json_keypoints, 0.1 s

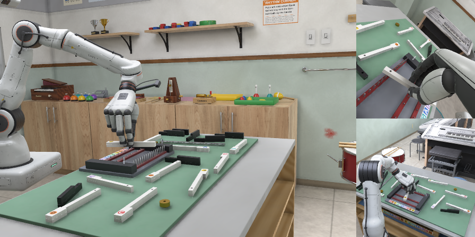R 580 -16 94, 2 -4 -100, -1 -100 4, 7, tips 22 52 176, 33 81 178, 9 81 178, -14 60 80, -31 60 72. Base. Camera 999 -1211 387, -19 97 -17, 98 18 -4
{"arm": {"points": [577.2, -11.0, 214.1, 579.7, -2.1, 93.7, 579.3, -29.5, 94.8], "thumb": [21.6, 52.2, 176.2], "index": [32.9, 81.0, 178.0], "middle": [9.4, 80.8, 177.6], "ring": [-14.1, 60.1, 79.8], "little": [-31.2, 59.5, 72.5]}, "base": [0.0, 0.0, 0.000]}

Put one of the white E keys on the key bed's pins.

{"arm": {"points": [589.0, 29.9, 210.2, 591.5, 36.7, 90.0, 587.9, 17.0, 90.5], "thumb": [22.7, 70.2, 170.2], "index": [31.7, 72.2, 174.3], "middle": [8.1, 71.5, 173.5], "ring": [-14.2, 60.4, 79.4], "little": [-30.7, 59.5, 72.5]}}
